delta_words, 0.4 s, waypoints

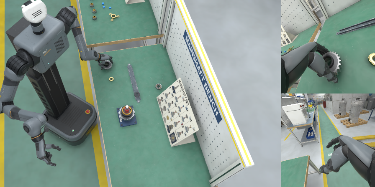R -385 1519 421, 66 74 -10, -24 8 -97, 48, tips 17 2 124, 28 90 125, 6 44 75, -13 40 66. L -173 1895 1318, 8 99 -7, -72 1 -69, 86, tips 16 7 124, 28 -96 126, 6 -95 125, -13 -41 58. Base. Camera 1922, 5 87 48, 100 -6 0

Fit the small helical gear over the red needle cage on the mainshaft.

R right 0 open 1t500500500i500500500m500500500r500500500 L right 1 up 19 away 1 close 15t501463502i499515502m500521497r500500500 B500500500
